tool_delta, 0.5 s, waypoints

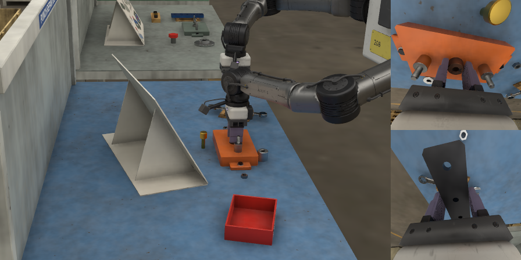R 143 661 1942, 0 100 0, -100 0 -9, 50. L 135 734 1680, 0 100 0, -9 0 100, 31. Base. Camera 787, 1 39 92, 100 -2 0

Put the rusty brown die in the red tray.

R500501497500500500490 L502469421500500500469 B500500500
